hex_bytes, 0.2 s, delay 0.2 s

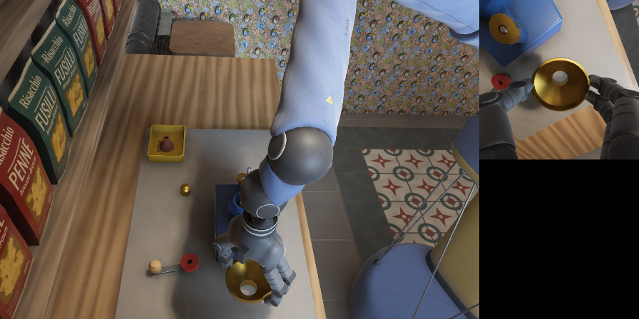R 72 742 389, 0 100 -1, 82 0 -57, 91, tips 0 -56 177, 15 58 178, -15 57 178. Camera 843, 5 72 69, 100 -7 0

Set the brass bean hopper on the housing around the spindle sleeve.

8BB75A5F67F57E88AD7FD800800800800800800800800800
